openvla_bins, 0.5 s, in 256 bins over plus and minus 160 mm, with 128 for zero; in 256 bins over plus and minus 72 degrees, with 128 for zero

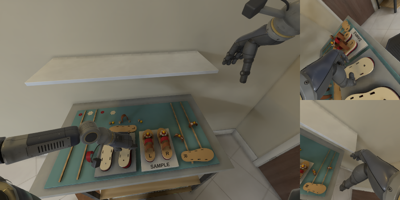R 279 -101 388, 0 73 68, 5 -68 73, 96, tips 15 -12 123, 21 106 124, 4 106 125, -13 107 122, -28 104 102. L -124 255 601, -5 64 77, -99 8 -13, 22, tips 16 -21 106, 17 -73 108, 7 -44 74, -10 -40 66, -21 -39 59. Base. Camera 670, 0 -73 -68

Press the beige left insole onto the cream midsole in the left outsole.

128 128 128 128 128 128 255 128 128 128 128 128 128 128 128 128 128 128 128 128 128 128 131 123 121 135 123 124 58 128 128 128 128 128 128 128 128 128 128 128 128 128 128 128 128 128 128
